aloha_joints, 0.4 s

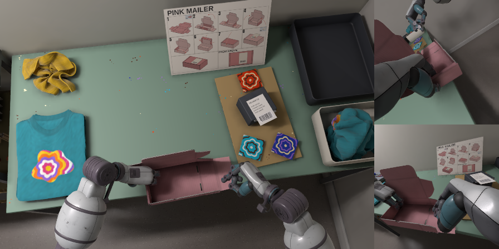R joints 38 35 -9 113 58 -64 37, 699 -186 911, 2 68 -73, 100 -1 2, 0, tips 30 54 100, 26 60 154, 8 54 93. L joints 66 28 -36 82 77 -84 -59, 747 119 818, -1 -1 -100, -1 100 -1, 3, tips 22 -54 151, 30 -78 154, 6 -77 152. Torso joints 463. Base. Camera 557 -27 2106, 30 -4 -95, -13 -99 0
[1.155, 0.493, -0.632, 1.437, 1.344, -1.474, -1.032, 0.03, 0.022, -0.054, 0.151, 0.030, -0.078, 0.154, 0.006, -0.077, 0.152, 0.669, 0.609, -0.155, 1.964, 1.008, -1.114, 0.650, 0.00, 0.030, 0.054, 0.100, 0.026, 0.060, 0.154, 0.008, 0.054, 0.093, 0.463, 0.000, 0.000, 0.000]

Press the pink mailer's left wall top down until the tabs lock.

[1.177, 0.493, -0.634, 1.375, 1.370, -1.504, -1.121, 0.00, 0.022, -0.068, 0.146, 0.029, -0.064, 0.149, 0.007, -0.067, 0.147, 0.753, 0.538, -0.364, 2.112, 0.591, -1.254, 0.780, 0.00, 0.030, 0.055, 0.100, 0.026, 0.059, 0.154, 0.008, 0.054, 0.094, 0.462, 0.000, 0.000, 0.001]
